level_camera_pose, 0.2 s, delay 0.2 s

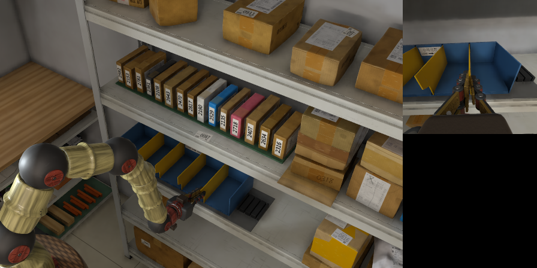R 2 1393 1197, 53 35 77, 82 0 -57, 2. Base. Camera 1483, 0 67 75, 100 0 0
R500848549553535577582500443002 B500500500

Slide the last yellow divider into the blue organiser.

R501848550553535577582500443000
